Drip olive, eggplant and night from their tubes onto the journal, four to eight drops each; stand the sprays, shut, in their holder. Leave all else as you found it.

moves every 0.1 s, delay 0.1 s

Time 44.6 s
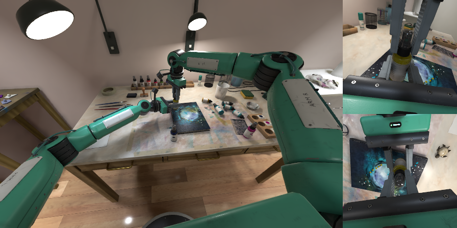C541 R506597393501600498453502588022e582535339 L510604396587517546546501411032e397596304

R499499500502536500500
R500499500502521500500
R500499500502510500500
hold
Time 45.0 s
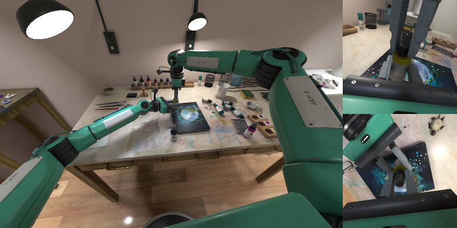C541 R506597393500600498504502600022e581533338 L510604396588517545546501411032e397596304

hold
hold
hold
hold
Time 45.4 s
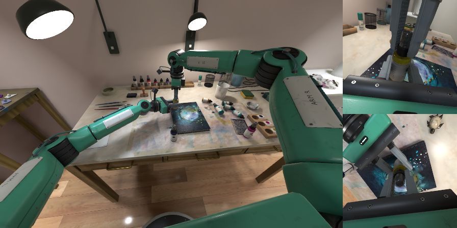C541 R506597393500600498507502600022e581533338 L510604396588517545546501411032e397596304

L500499499499499500540
hold
hold
hold
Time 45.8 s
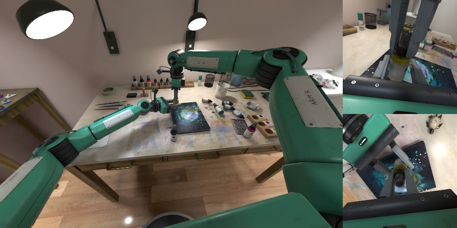C541 R506597393500600500508500600022e582533338 L510604396587517546546500411056e397596304

hold
R507499502
R517499507
R526499511
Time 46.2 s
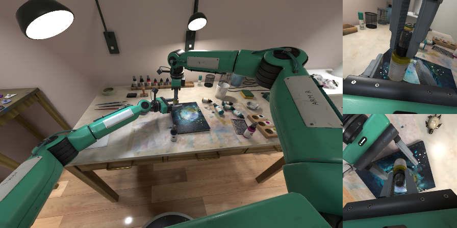C541 R508597394500600500507500600022e584533338 L510604396587517546547500412072e397595304

R529499511
R533499507
R538498501
R544498494
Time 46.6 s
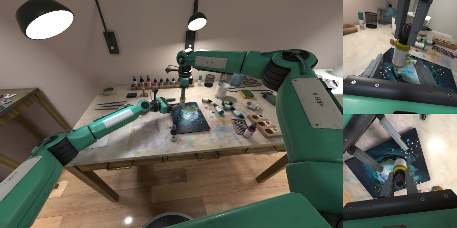C541 R518597398500600500507500600022e589534337 L510604396587517546547500412072e397595304

R548498487
R550499482
R551499480e542501477
R550499480e540502476
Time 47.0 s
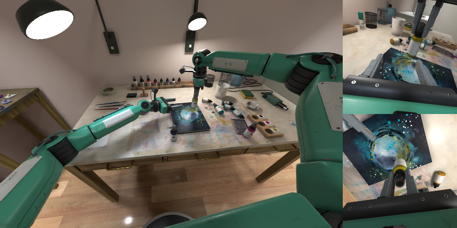C541 R538597394500600500507500600022e606535330 L510604396587517546547500412072e397595304

R549499480e538504475
R549499479
R550499479
R550498480
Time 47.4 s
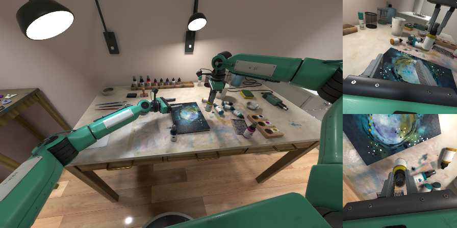C541 R559597387500600500507500600022e624536318 L510604396587517546547500412072e397596304

R550498480
R549499480
R549499479
R549499479
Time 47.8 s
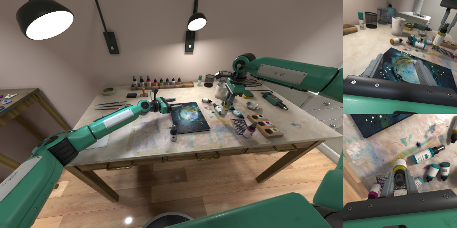C541 R583597378500600500507500600022e641543301 L510604396587517546547500412072e396596304

R548499477
R548498476500500500500
R547498474
R546499472
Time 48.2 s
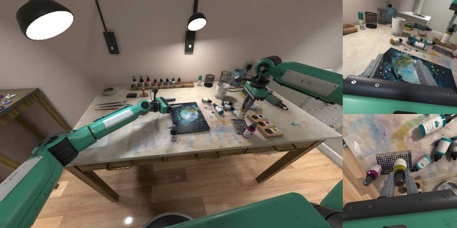C541 R601597370500600500507500600022e649549290 L510604396587517546547500412072e396596304

R544500470
R540501471
R535502475
R528503480
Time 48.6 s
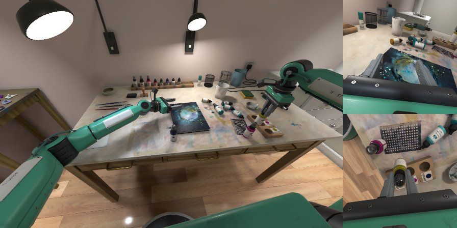C541 R619597359500600500507500600022e656558274 L510604396587517546547500412072e396596304

R521504485
R513503491
R505501495
hold
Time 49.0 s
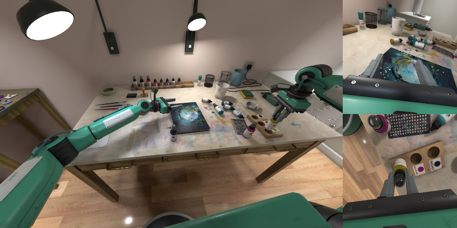C541 R629599353500600500507500600022e658563266 L510604396587517546547500412072e396596304

hold
hold
hold
hold
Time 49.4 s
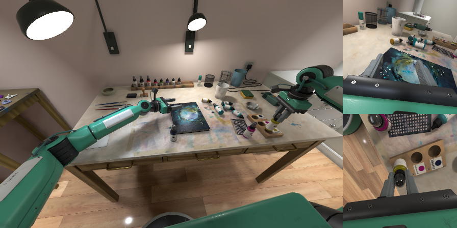C541 R629600353500600500507500600022e658563265 L510604396587517546547500412072e396596304

hold
hold
hold
hold
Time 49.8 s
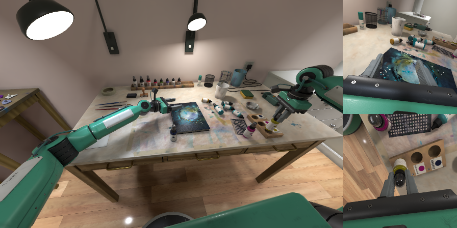C541 R629600353500600500507500600022e658563265 L510604396587517546547500412072e396596304

hold
hold
hold
R500500499
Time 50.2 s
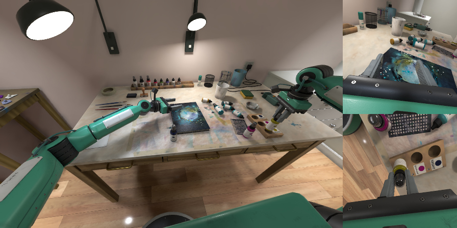C541 R629600353500600500507500600022e658563265 L510604396587517546547500412072e396596304

R502502499
R503503498
R504502498
R502503498
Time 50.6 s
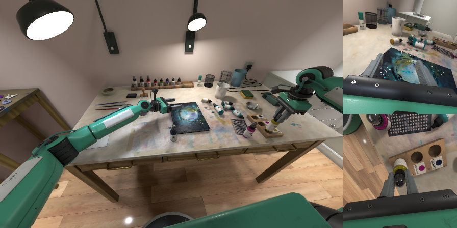C541 R630601352500600500507500600022e659564265 L510604396587517546547500412072e396596304

R500504499
R499504499
R500504499
R500504499
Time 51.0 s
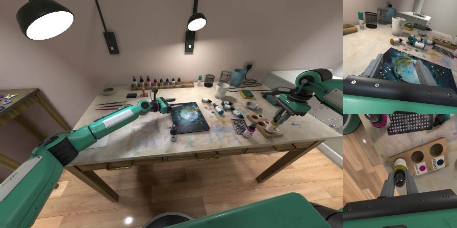C541 R631603352500600500507500600022e659564264 L510604396587517546547500412072e396596304

R499504499
R499504499
R499505498
R499505499
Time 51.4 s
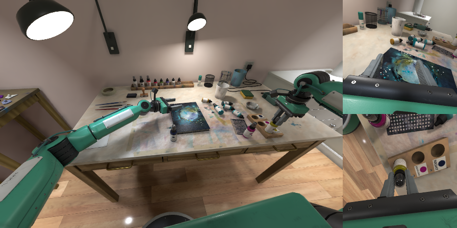C541 R631606352500600500507500600022e659564264 L510604396587517546547500412072e396596304

R499504499e499503502
R499504499
R500504499
R500503499
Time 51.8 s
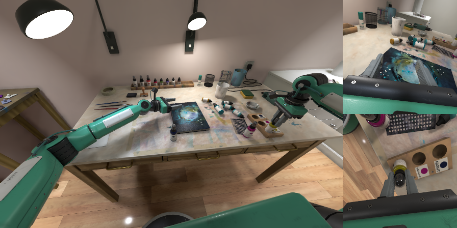C541 R631607352500600500507500600022e659564264 L510603396587517546547500412072e396595304

hold
R499499499
hold
hold
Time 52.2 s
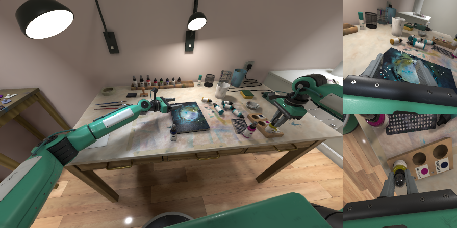C541 R631608352500600500507500600022e659564264 L510603396587517546547500412072e396595305

hold
hold
hold
hold
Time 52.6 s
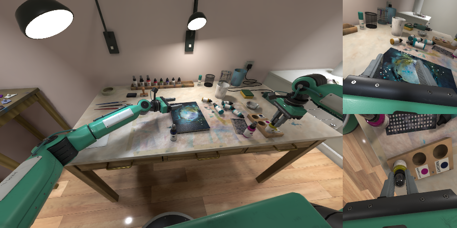C541 R631608352500600500507500600022e659564264 L510603396587517546547500412072e396595304

hold
hold
R499499499500500500520
hold
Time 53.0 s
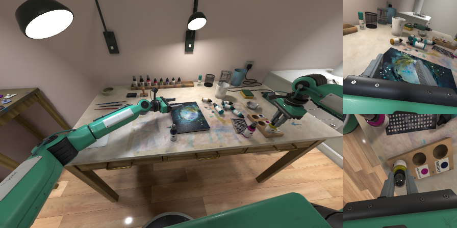C541 R631608352500600500507500600022e659564264 L510603396587517546547500412072e396595304

hold
hold
R500497498
R500488498
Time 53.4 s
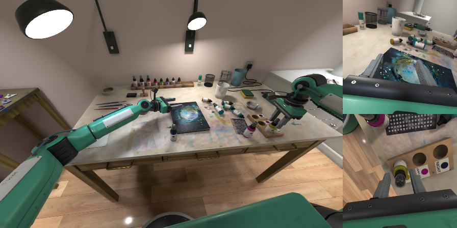C541 R631608352500600500507500600042e659564264 L510603396587517546547500412072e396595304

R499478499
R498472499
R498471499
R495477498
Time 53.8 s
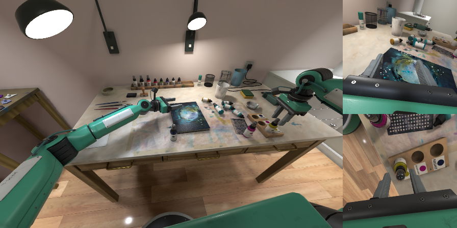C541 R631601352500600500507500600042e659564264 L510603396587517546547500412072e396595304

R491483498
R486490497
R480495496
R470499495
